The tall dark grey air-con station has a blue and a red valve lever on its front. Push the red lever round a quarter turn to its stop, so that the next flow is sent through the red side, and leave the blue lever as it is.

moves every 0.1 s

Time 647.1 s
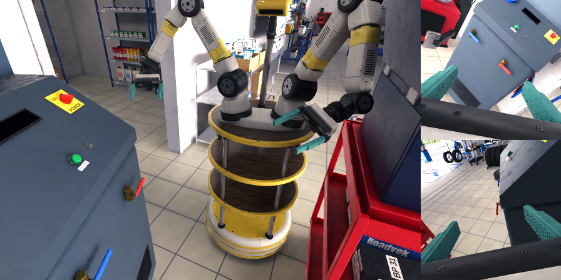C529 R429583491511534407401502489110e478493551 L560585410410532470459463583110e624486474

R501499501 L501499501
hold
Le510502500
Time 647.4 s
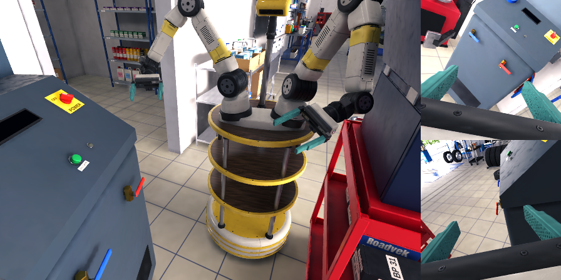C529 R429583491511534407401502489110e478493551 L560585410410532470459463583110e624486474

L501500501e516503501
Le516503502
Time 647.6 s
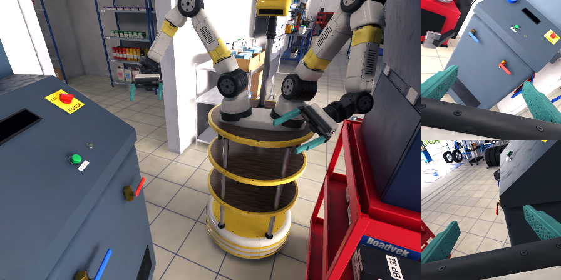C529 R429583491511534407401502488110e478493551 L560585410410532470459463583110e627487474

Le515504502
Le515504502
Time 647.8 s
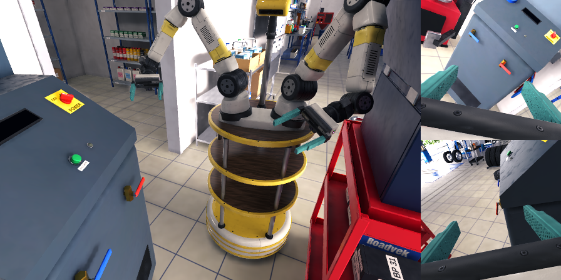C529 R429583491511534407401502489110e478493551 L560585410410532470459463583110e630488475

Le515504502
Le516505502
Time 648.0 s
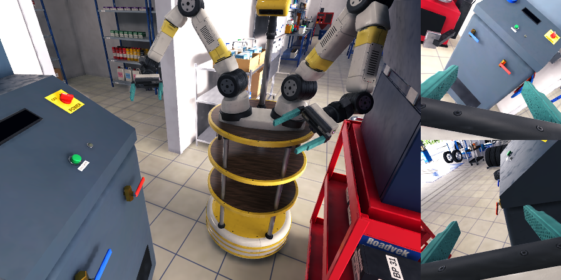C529 R429583491511534407401502489110e478493551 L560585410410532470459463583110e634488476

Le517506502
Le519507501
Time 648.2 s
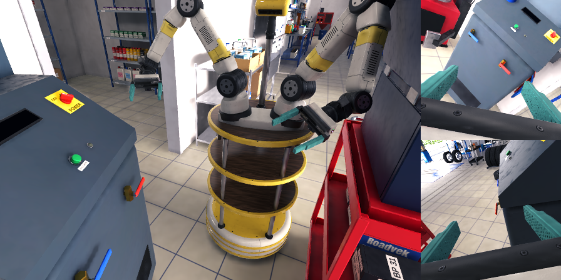C529 R428584491512534407401502489110e478493551 L559584410410532470459463584110e637489476

Le520508501
R505497500 L506501500e521509501
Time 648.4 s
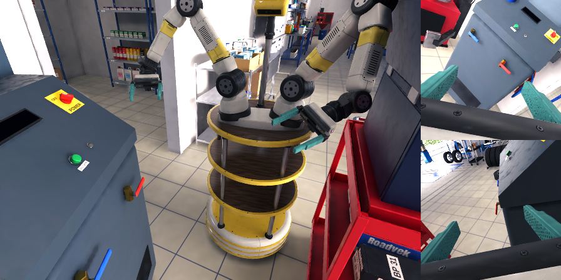C529 R429583491512534407401502488110e479492550 L559584411410532470459463583110e641491477

R503499500 L504501500e522510501
R501500500 L502500500e523511502
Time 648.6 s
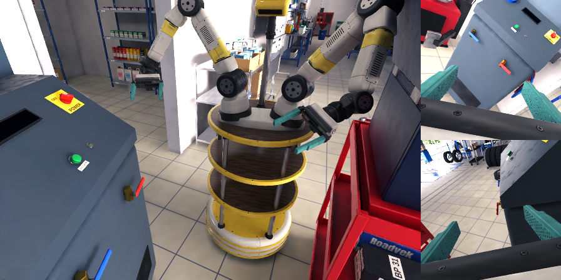C529 R430583491512534407401502488110e479492550 L561585410410532470459463583110e646493478

R499500501 L499499501e524513502
Le525515502
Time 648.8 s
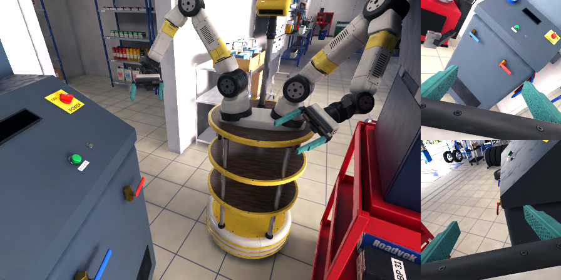C529 R430583491512534407401502488110e478493551 L561585410410532470459463583110e652496478

Le527517502
R501499501 L501499501e529520502
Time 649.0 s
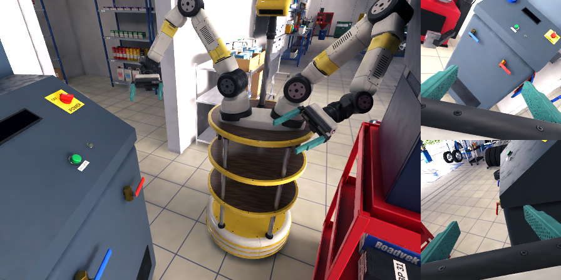C529 R429583491512534407401502488110e478493551 L560585410410532470459463583110e658499479

Le530523502
L500499501
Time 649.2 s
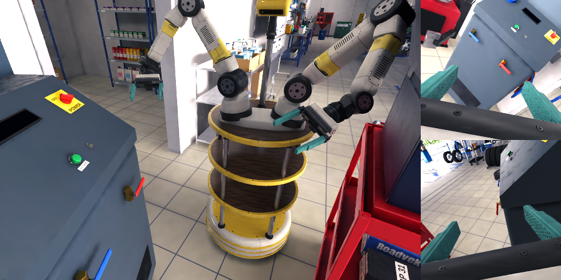C529 R429583491511534407401502489110e478493551 L560585410410532470459463583110e659500479

R500500501
hold
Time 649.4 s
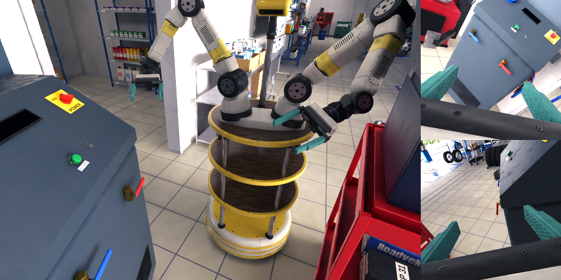C529 R429583491511534407401502489110e478493551 L560585410410532470459463583110e659500479

hold
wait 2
L500501500500500499500
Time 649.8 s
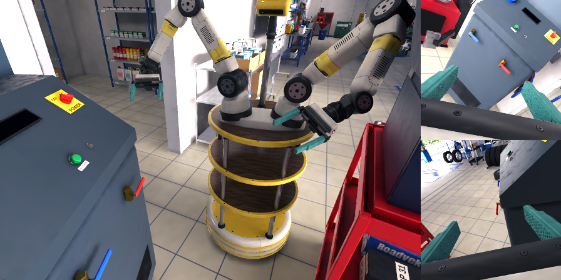C529 R429583491511534407401502489110e478493551 L560585410410532470459463583110e658500479

L499503499500500497500
L497506497500499494500e496497499
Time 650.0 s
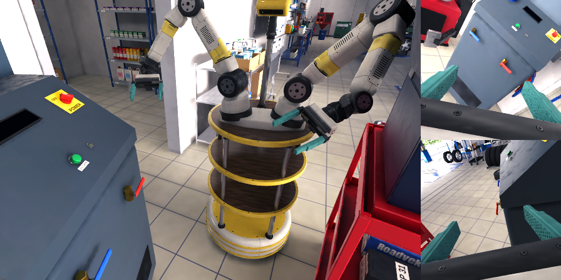C529 R429583491511534407401502489110e478493551 L559586410411534470458463583110e657499479

L496509494499498491500e493496498
L495511492499497488500e489494498
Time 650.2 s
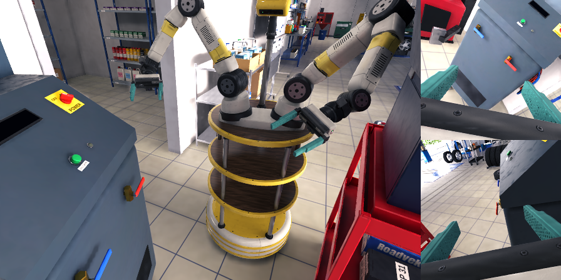C529 R429583491511534407401502489110e478493551 L558588409414539469455467583110e656498478

L494512491499497486500e485491498
L495511490498496484500e482490498
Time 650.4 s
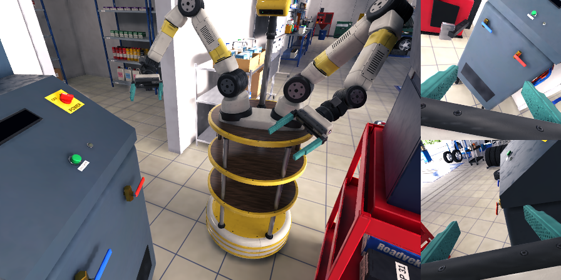C529 R429583491511534407401502489110e478493551 L557590406419548467450472582110e653497478

R500499501 L497511489498495482500e480488500
L498509489497494480500e478488501
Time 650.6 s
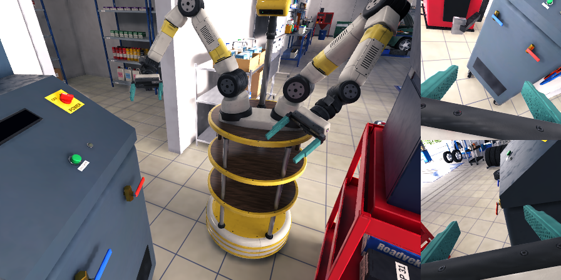C529 R429583491511534407401502489110e478493551 L556593404427558463444481580110e649494478

L500505488495493479500e476487502
L502500489494492478500e475487504
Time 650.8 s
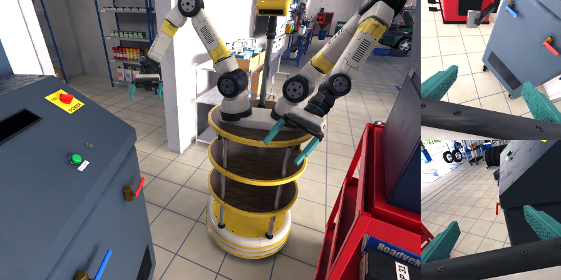C529 R429583491511534407401502489110e478493551 L556595401440567457437493578110e644491478

L504494490493491478500e475487505
L506487491491490479500e474487507
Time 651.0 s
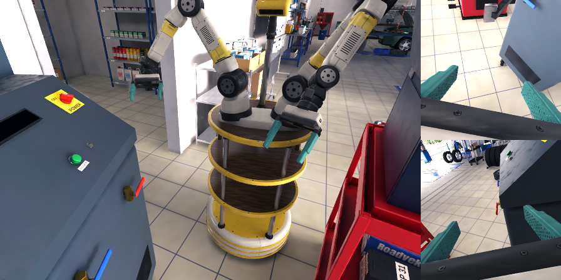C529 R429583491511534407401502489110e478493551 L556594398455574450433508573110e638489479

L507481493490490479500e474488509
L509475497490489479500e476489510
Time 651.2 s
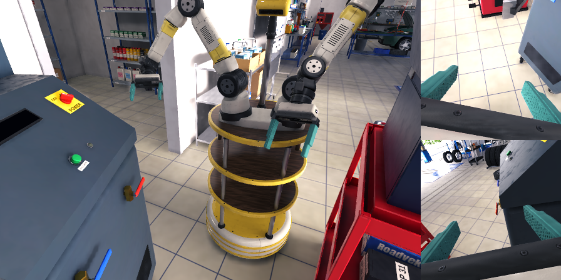C529 R429583491511534407401502489110e478493551 L558590397471576442430524567110e632486481

L517472499490487480500e478490512
L543475497493481480500e482491514
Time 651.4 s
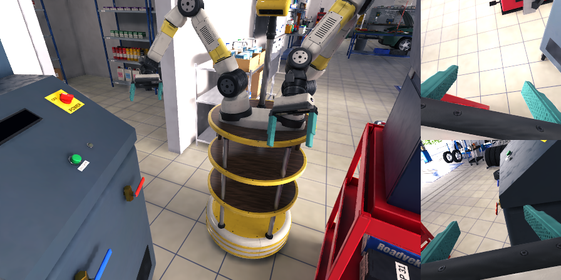C529 R429583491511534407401502489110e478493551 L561583396488574434429540558110e627483485

L579483499501472479500e487493515
L599491510509468480500e491494514
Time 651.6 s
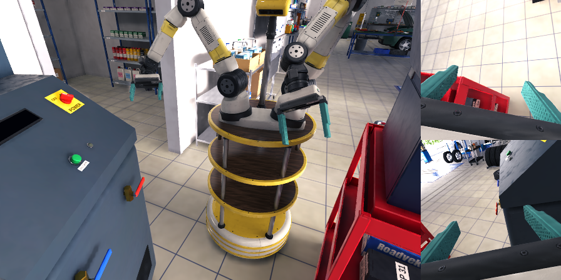C529 R429583491511534407401502489110e478493551 L576579396514574434426552543110e624481489

L596494524513469483500
L582494536516472486500
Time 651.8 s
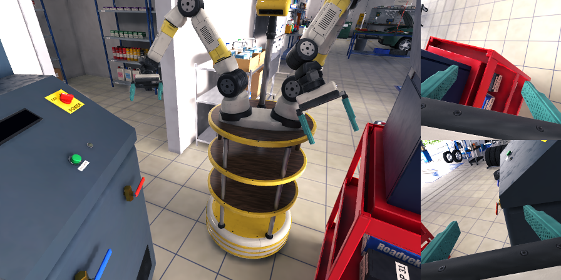C529 R429583491511534407401502489110e478493551 L597578400537576447424558530110e621480493

L565493542517475489500
L550493543516478492500
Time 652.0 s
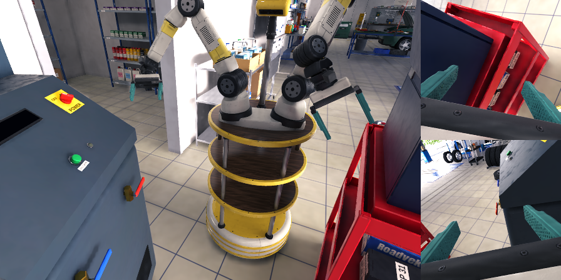C529 R429583491511534407401502489110e478493551 L611577409552578466424561524110e619479495

L537493540514482495500
L526493535512486498500
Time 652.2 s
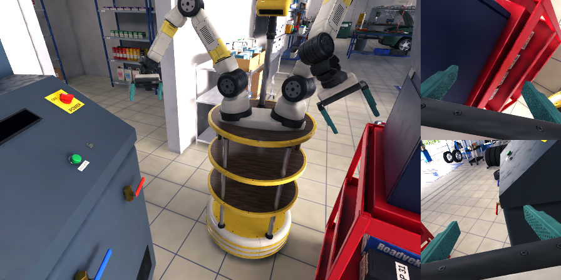C529 R429583491511534407401502489110e478493551 L619575418559579481423561520110e618478498

L517494527510489499500
L511497518507493499500
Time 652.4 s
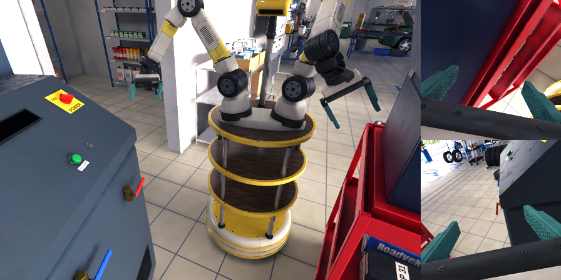C529 R429583491511534407401502489110e478493551 L623573424560580492422560518110e617478499

L506499508504497500500
L503500503
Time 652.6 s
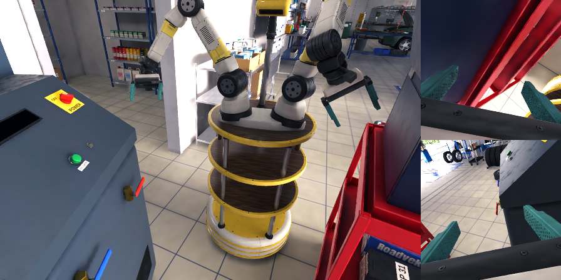C529 R429583491511534407401502489110e478493551 L624573426560580496422560518110e617478499

hold
hold
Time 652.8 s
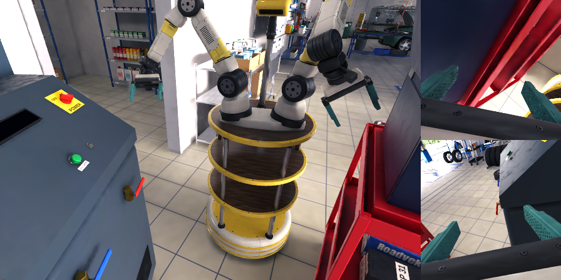C529 R429583491511534407401502489110e478493551 L624573426560580497422560518110e617478498

hold
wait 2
L502499502
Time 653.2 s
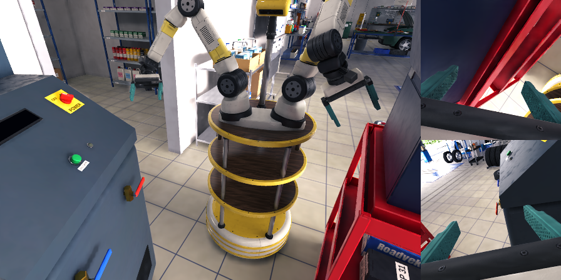C529 R429583491511534407401502489110e478493551 L624573426560580497422560518110e617478498

hold
hold
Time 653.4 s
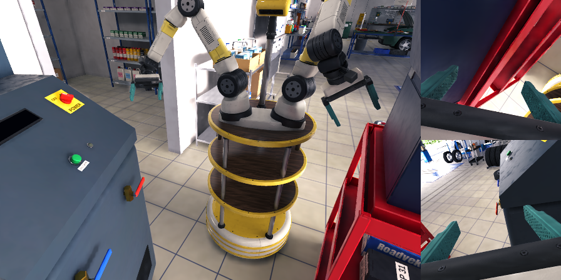C529 R429583491511534407401502489110e478493551 L624573427560580497422560518110e617478499

L502500501
hold
L502500501500500500460
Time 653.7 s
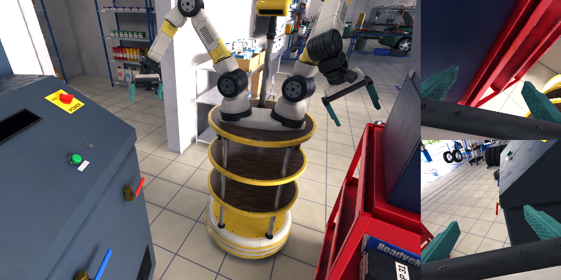C529 R429583491511534407401502489110e478493551 L624573427560580497422560518110e617478499

L507507503501500501460
L514515505504501502460
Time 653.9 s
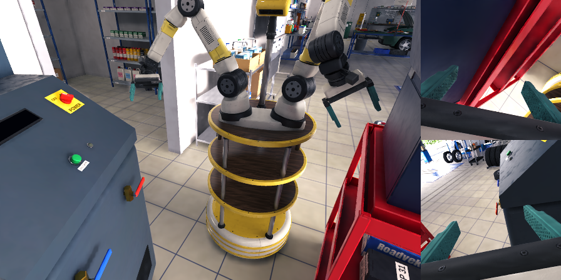C529 R429583491511534407401502489110e478493551 L626575427560580498421559519110e617478499

L523526507507503503500
L530535510509504504460
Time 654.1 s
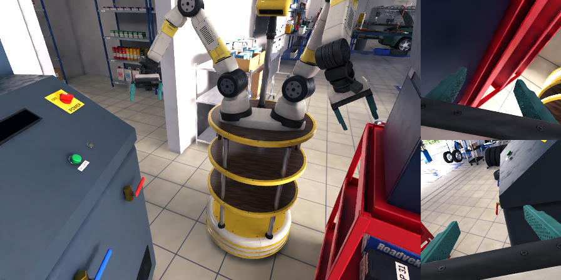C529 R429583491511534407401502489110e478493551 L631582429558582502421556525072e619479497

L534540512511504505460
L535542513513505506460
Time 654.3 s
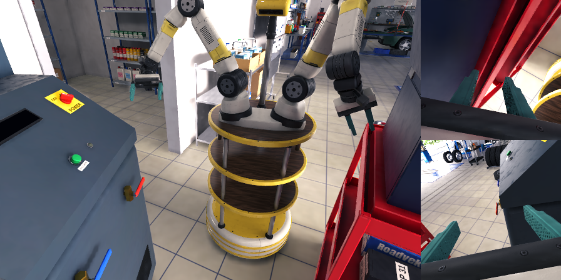C529 R429583491511534407401502488110e478493551 L639591432554584508419550532033e625481493

L533542513513505507475
L529539513513505507500
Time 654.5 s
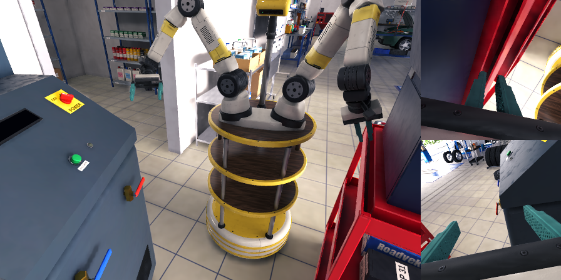C529 R429583491512534407401502488110e478493551 L646601434550585514418541540018e633484488

L524534512512504506500e537520478
L519529510510504505500e533520481
